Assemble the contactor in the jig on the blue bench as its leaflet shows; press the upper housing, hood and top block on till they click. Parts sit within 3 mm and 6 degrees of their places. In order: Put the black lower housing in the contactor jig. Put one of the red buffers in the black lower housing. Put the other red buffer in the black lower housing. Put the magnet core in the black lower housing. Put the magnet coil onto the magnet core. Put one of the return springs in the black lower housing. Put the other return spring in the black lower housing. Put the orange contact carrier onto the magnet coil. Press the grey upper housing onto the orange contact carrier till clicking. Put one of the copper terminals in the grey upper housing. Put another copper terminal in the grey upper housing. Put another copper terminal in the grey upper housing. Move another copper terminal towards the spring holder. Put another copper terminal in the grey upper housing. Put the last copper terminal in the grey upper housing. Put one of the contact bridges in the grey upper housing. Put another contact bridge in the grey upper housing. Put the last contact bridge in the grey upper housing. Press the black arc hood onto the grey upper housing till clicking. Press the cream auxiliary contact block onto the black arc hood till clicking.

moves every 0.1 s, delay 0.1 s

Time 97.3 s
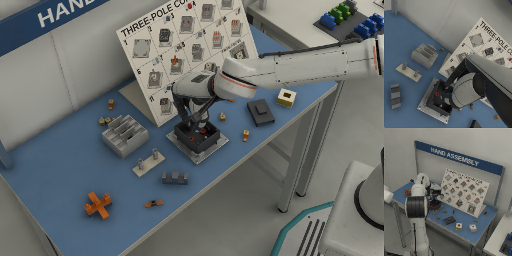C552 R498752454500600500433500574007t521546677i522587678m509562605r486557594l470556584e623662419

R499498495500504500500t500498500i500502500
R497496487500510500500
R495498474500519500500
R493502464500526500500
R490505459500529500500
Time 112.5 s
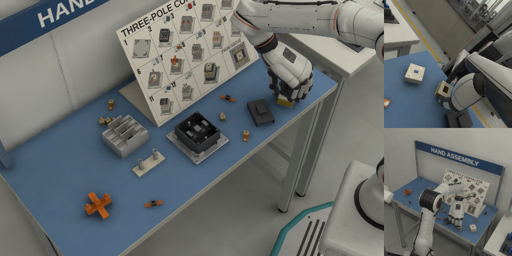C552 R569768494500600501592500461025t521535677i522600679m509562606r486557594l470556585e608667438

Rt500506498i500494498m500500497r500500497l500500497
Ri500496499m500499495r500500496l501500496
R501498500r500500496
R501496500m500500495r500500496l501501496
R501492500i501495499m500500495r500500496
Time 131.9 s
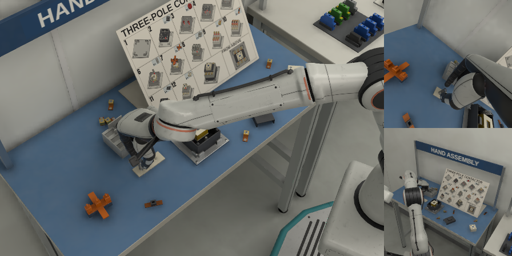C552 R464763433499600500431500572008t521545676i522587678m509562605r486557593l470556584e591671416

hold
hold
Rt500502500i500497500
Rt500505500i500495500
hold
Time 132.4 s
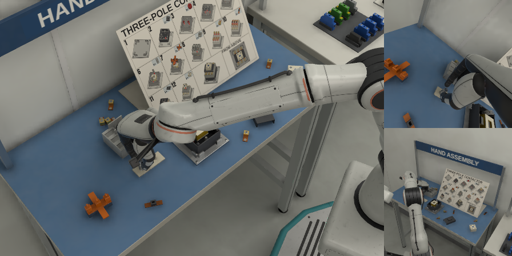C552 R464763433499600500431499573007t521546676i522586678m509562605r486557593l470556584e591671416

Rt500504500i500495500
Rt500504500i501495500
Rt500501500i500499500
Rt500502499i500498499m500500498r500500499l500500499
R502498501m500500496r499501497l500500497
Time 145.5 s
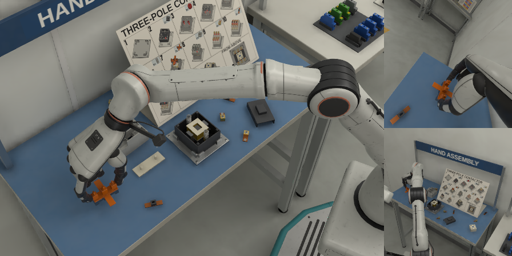C552 R446756409499600500419500442039t521525677i522608678m509564589r486561580l469559573e573683423

R544486538499498499500
R544487539499497498500
R544488538500497498500
R544487538501497498500
R544486538500497498500
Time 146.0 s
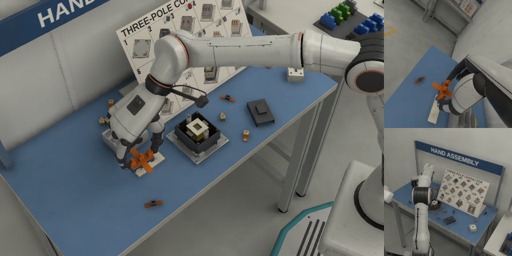C552 R471749431498600500422498438039t521525677i522608678m509564589r486561580l469559573e595670429

R544487538
R544488538500498498500
R544488538500497498500
R541492535500497497500
R534499529
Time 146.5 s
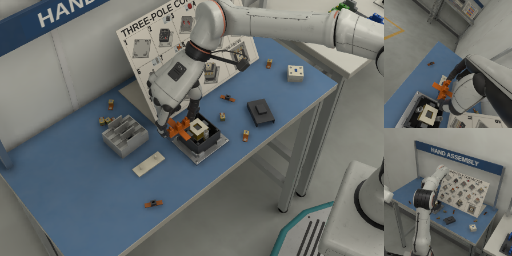C552 R494743452498600499424498435039t521525677i522608678m509564589r486561580l469559573e608666430

R523507520500499498500
R511513509
R503513502
hold
hold
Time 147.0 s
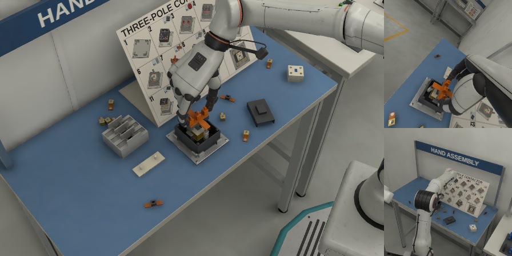C552 R502748458499600499425499434039t521525677i522608678m509564589r486561580l469559573e610665431

hold
R502501500501499500500
R502504500
R501505500
R501505500
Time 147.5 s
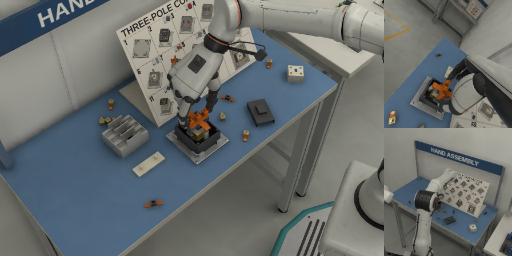C552 R502749459500600500426500433039t521525677i522608678m509564589r486561580l469559573e609665431

R501504500
R501504500
hold
hold
hold
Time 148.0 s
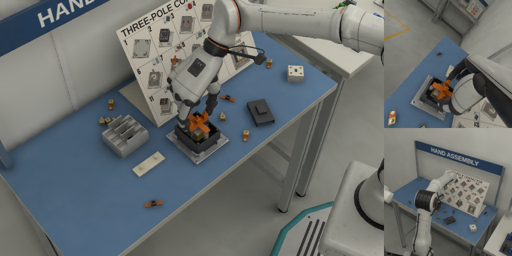C552 R502752459500600500426500433039t521525677i522608678m509564589r486561580l469559573e609666432

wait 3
R501500500
hold
hold
Rt501508499i501492499
Rt500503500i500497500
Rt500499500i500501500
Rt500499500i500501500
Rt500498500i500502500
Rt500498500i500502500
Rt500494500i500506500m500499502r500499502l500499502
Rt500494500m500499508l500500504
Rm500497511r500497508l501497507
Rt500499500i500501500m500498510r500498506l502496506
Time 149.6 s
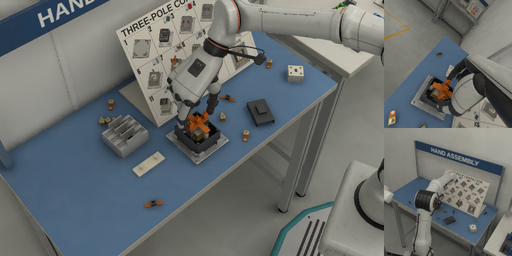C552 R502752459500600500426500433048t521519677i522614678m509563592r486560581l468559574e609666432

R501498500m500500508l501498506
R501494500r500500503l501498504
R501488499r500500503l500500503
R501482499m500500502r500500503l501500503
R501478500r500500503
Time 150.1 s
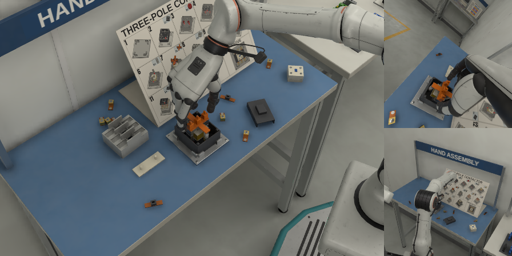C552 R502749458500600500426500433050t521518677i522615678m509562604r486558590l470555583e610665431

R501481500r500500503
R501486500
R501493500500500500500r500499502
hold
hold
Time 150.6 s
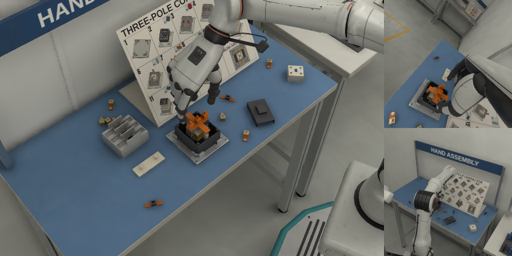C552 R502742458500600500426500433049t521518677i522615678m509562606r486557594l470556585e610665431

hold
Rt500496501i499505501
Rt500486501i499516501
Rt500475500i500526499
Rt501474498i501525497
Rt500480497i501517497
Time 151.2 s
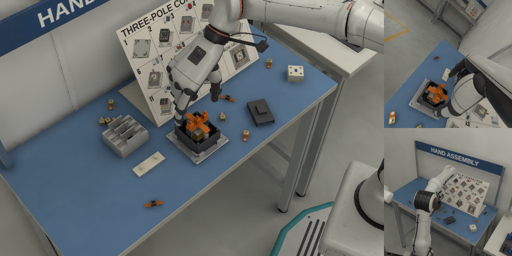C552 R502742459500600500426500433079t521499678i521637679m509562606r486557594l470556585e610665431

hold
Rt500496499
hold
R501498499t500502501i500497501
R500491499500501500500t500508502i500492502
R498484500500503500500t500511501i500489501
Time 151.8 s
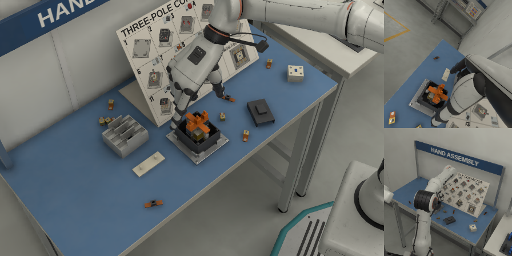C552 R502741458500600500426500433097t521486676i522647677m509562606r486557594l470556585e610665431

R487483500500513500500t500514501i500488501
R474487500500524500500t500511500i500488500
R468493499501529500500t500509500i500495500
R467499499501530501500t500504500i500495500
R467501499501529502500
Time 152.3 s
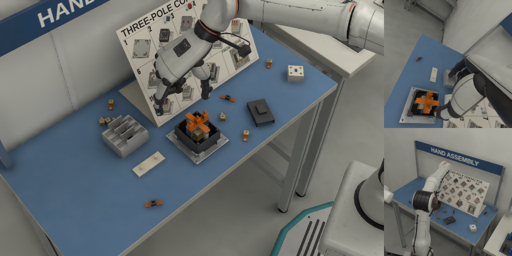C552 R490735458502600500407502464071t522503677i522630678m509562606r486557594l470556585e610665429

R468503499501528502500i500499500
R470504499501527502500t500504500i500495500m500500499l500500499
R471504499502526502500t500513500i500487500m500500496r500501496l500500497
R472503499502525502500t499500500i500499500m499500500r499500500l500500499
R471503499502525502500t500496500i500505500r500500501l500500501
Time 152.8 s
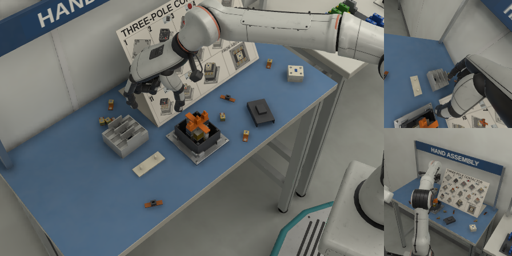C552 R473737458501600499401502515058t522511677i522620678m509562603r486557592l470556583e605666427

R471505500502526502500
R469509499502528501500m500500501
R468513499501529501500
R472522499502525501500
R479528500502519501500
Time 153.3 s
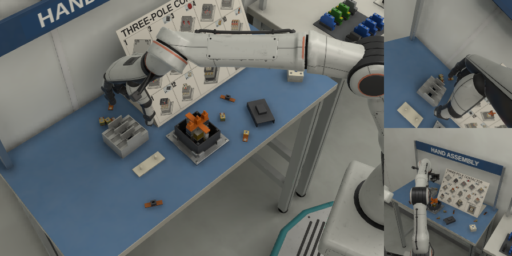C552 R455744458500600499423501564069t522505677i522628678m508562606r486557594l470556585e586674425

R488527500501510500500
R497519501501503500500
R501510501
hold
hold
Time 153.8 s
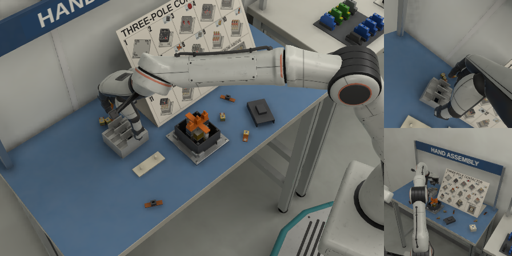C552 R452753458500600500430500571069t522505677i522628678m508562606r486557594l470556585e581678424

hold
R502505500
R502511501
R502514501
R501513501
R501513500
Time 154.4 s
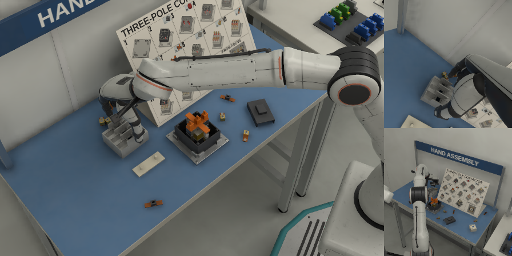C552 R452758458500600500430500571069t522505677i522628678m508562606r486557594l470556585e581678424

R501513500
R502512500
R502510501
R501506501
hold
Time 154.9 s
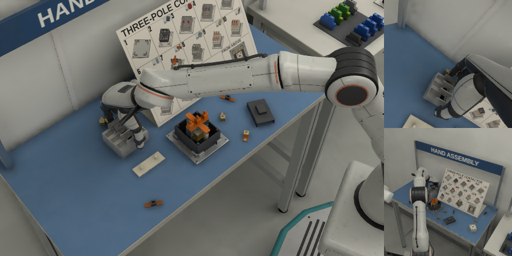C552 R452765458500600500430500571069t522505677i522628678m508562606r486557594l470556585e580679425

R501499500
hold
Rt500501500i500498500
Rt500503500i500495500
hold
Rt500503500i500495500
Rt500503500i500495500
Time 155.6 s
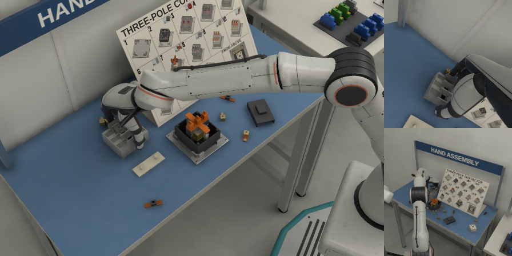C552 R452765458500600500430500571064t522507677i522624678m508562606r486557594l470556585e579679425

Ri500495500
Rt500503500i500495500
Rt500503500i500495500
Rt500503500i500495500
Rt500503500i500501500
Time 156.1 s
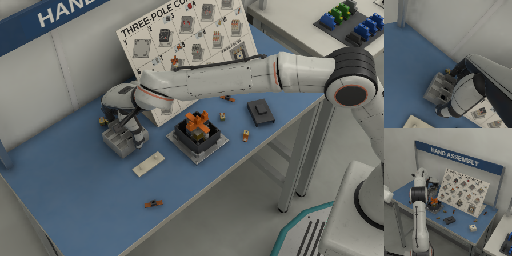C552 R452765458500600500430500571057t522511677i522616678m508562606r486557594l470556585e579679425

Rt500504500i500502500
Ri500494500m500500499
Rt500516499i501481498m500500496r500501496l501500497
Rt501527497i502470496m501499495r500500496l501501496
Rt502532496i503469495m501500495r500500496
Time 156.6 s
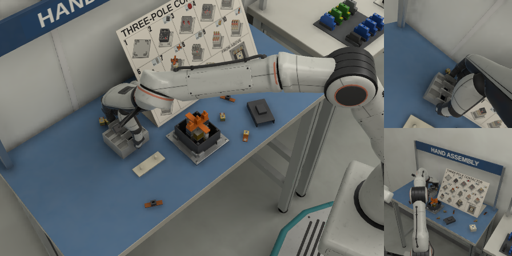C552 R452765458500600500430500571053t522514677i521614678m508562603r486557592l470556583e579679425

R501498500t502534495i503468493m500500495r500500496l501501496
R501496500m500500495r499500496
R501491500m500500496r499500496l501501497
R502487501t501533495m500500496r500501496l500501497
R502485501m500500496r500501496l500501497
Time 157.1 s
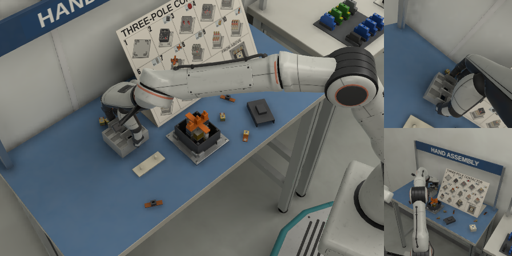C552 R452763458500600500430500571051t522515677i521613677m509562595r486557585l470558577e580678424

R501486500m500500496r500501496l500501497
R501491500m500501496r499501496l500501497
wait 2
Rm500502499r500502499l500501499
R501497500
R501489500
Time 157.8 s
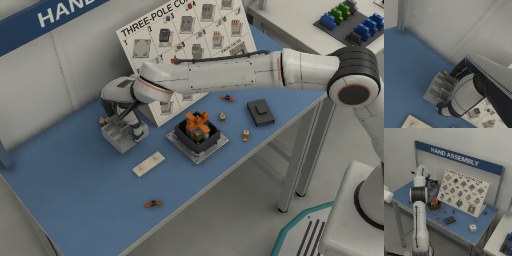C552 R452759458500600500430500571052t521514677i521613677m509563590r486559580l469559573e580678424

R501479500
R503464501500499501500
R506452501500496500500
R516450501500487500500
R526458500500478500500
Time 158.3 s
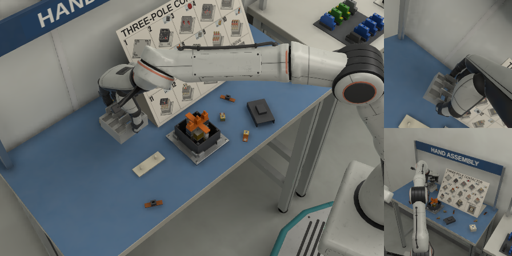C552 R453745458499600501428499569053t521514677i521613677m509564589r486560580l469560573e583676424

R533471501500473500500
R534485501499472500500
R533494501499472500500
R531498500499473500500
R531500500498474499500
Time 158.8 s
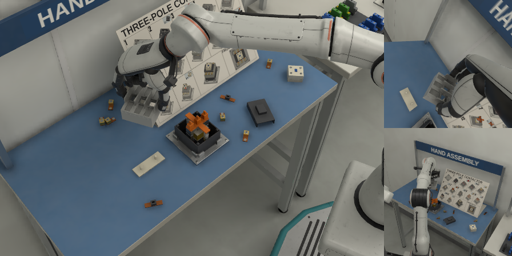C552 R470732458499600502403499523053t521514677i521613677m509564589r486560580l469560573e605666426

R533501501498473499500
R533500501499472500500
R534500500499471500500
R535501500498471499500
R536503501498470498500
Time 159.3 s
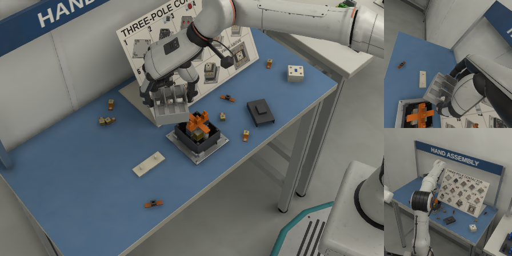C552 R485732458498600502403499476053t521514677i521613677m509564589r486560580l469560573e612664427

R535505501499470498500
R528512500499476498500
R519520500498484498500
R510522500498491497500
R505519500
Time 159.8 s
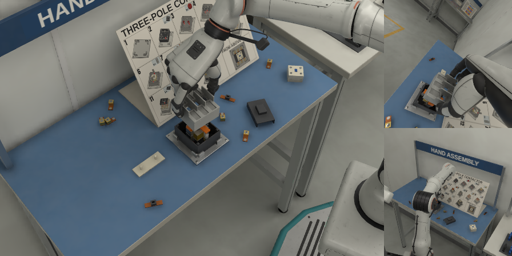C552 R501739458498600501425499434053t521514677i521613677m509564589r486560580l469560573e611665430

R502510500
R501503500
hold
hold
R501503500
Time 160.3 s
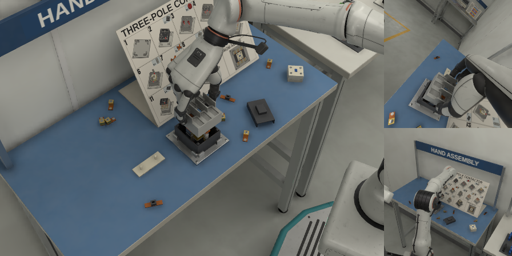C552 R502743458500600500426500433053t521514677i521613677m509564589r486560580l469560573e610665431

R501508499
R501512499
R501513500
R501513501
R501512500
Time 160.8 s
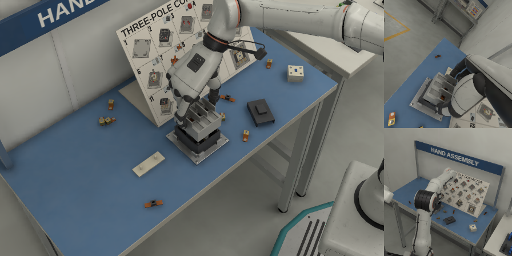C552 R502748458500600500426500433053t521514677i521613677m509564589r486560580l469560573e609665431

R501509500
R501505500
R501502500
hold
hold
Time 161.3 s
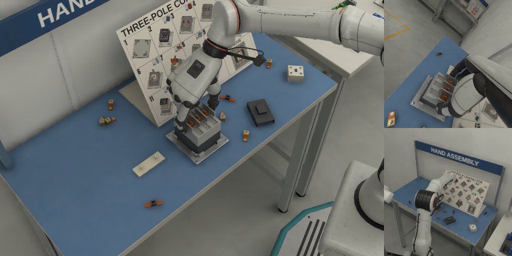C552 R501753458500600500426500433053t521514677i521613677m509564589r486560580l469560573e608666432

R501503500
R501507500
R501509500
R502511500500500500500
R502512500
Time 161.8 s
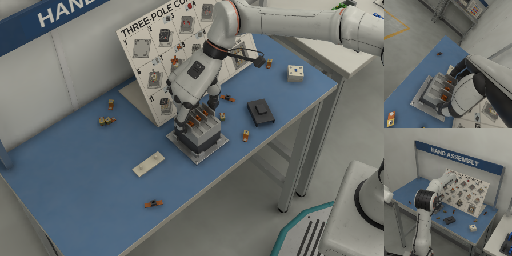C552 R501753458500600501426500433053t521514676i521612677m509564589r486560580l469560573e608666432

R502510500
R501506501
R501501501
R501497501
R501494500
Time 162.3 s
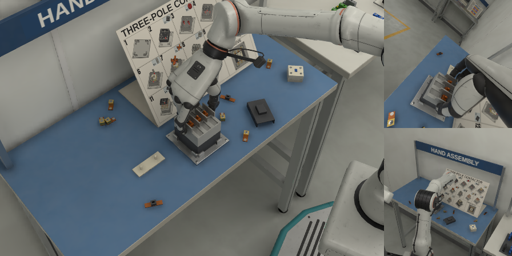C552 R501753458500600501426500433053t521514676i521613677m509564589r486560580l469560573e609666432

R502494500
hold
R501495500
hold
hold
R501497500t501517499i502484498
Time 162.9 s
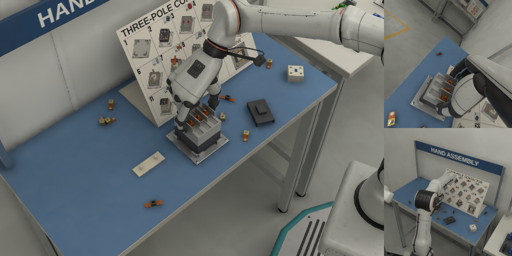C552 R502752458500600500426500433053t521514677i521612677m509564589r486560580l469560573e609666431

Rt500499500i500499500
Ri500501501
Rt500499500i500502501
Rt500499500i500502501
Rt500498500i500502500
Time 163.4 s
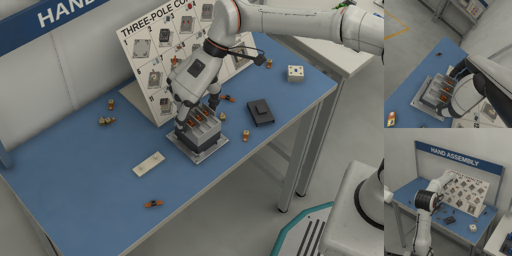C552 R501752458500600500426500433057t521511677i521615678m509564589r486560580l469560573e609665431

Rt500493500i500509500m500498506r500500504l501497503
Rt500495500i500508500m500497510r500498505l500498504
Rt500498500m500497511r500496506l501497508
Rt500502500m500500509r500498508l501499504
R501496500m500501506l501500502
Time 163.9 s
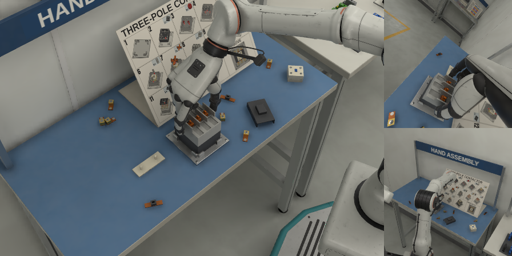C552 R501752458500600500426500433065t521506677i521624678m509561600r486557586l469557579e609666431

R501491500t500502500m500501504r500501505l500500502
R501484500r500500503
R501478500r500500503l500500502
R501478500l501500502
R501483500l501500502
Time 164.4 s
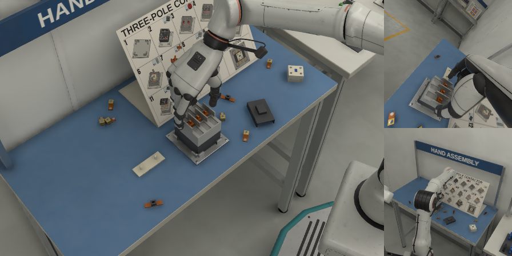C552 R501744458500600501426500433063t521508677i521624678m509562605r486557593l469557582e610665431

R501490499
Rl500499502
hold
hold
R503497501500505500500t500506500i500496500l501500500
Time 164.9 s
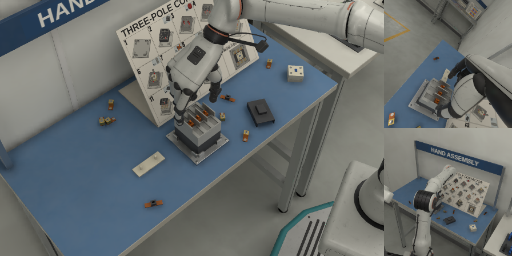C552 R502741458500600500426500433063t521508677i521624678m509562605r486557594l469556584e610665430

R505494501500512500500t500511500i500490500l501500500
R507494500500520501500t500512498i500489499
R509496499500527501500t500510494i500489492
R511496499501531500500t500509487i501488482
R511496500501532500500t501508484i502489480
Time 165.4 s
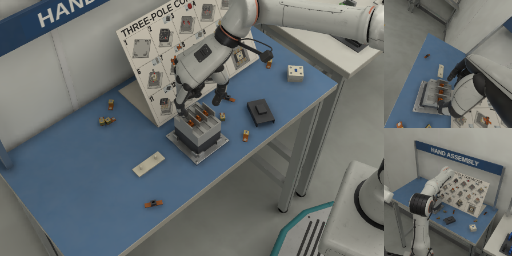C552 R504739458500600500408500462041t521523673i521609673m509562605r486557594l470556584e619663425

R510497500501530501500t500503492i502490487
R509498500501529501500t502505490i502490495
R509497499501527501500t502510494i501490499
R509497499501526500500t502512494i501495500
R508498499502525500500t501509498i501495500
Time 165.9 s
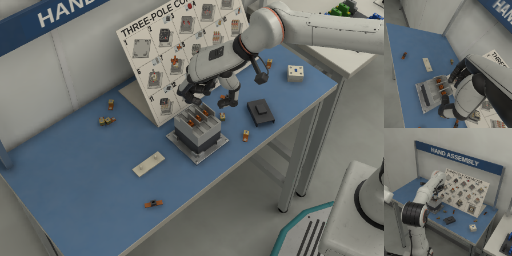C552 R509738458499600499401499516021t524535656i524592657m509562605r486557594l470556584e635662416

R507499500502526500500t500505499
R508498500501526499500t500502500
R508498500501526499500t500501500
R509498500501527499500t500502500
R509499500501529499500t500500499i500498499
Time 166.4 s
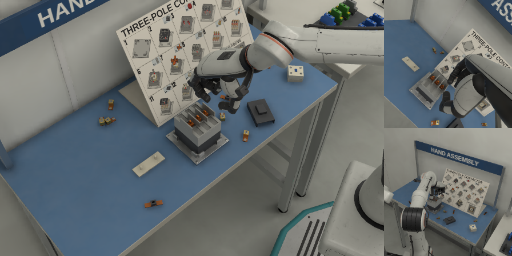C552 R513737458499600499421500561012t524542655i525589657m509562605r486557594l470556584e642662414

R509498500501531499500t501504498i501495498m500500497r500500497l500500498
R509499500501532499500t501501500i500499500m500500501r499500500l501500500
R509499500501532499500t500501501i499502501r500500501l500500501
R509499501501532498500i499503501
R509499501500531498500
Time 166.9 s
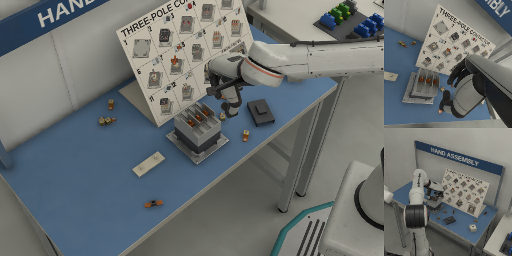C552 R518737458498600500469499595009t525544654i525588656m509562605r486557594l470555585e638662417

R510499500500531498500
R510500500500532498500
R510501500500532498500
R509501500499532498500
R510501500499532498500
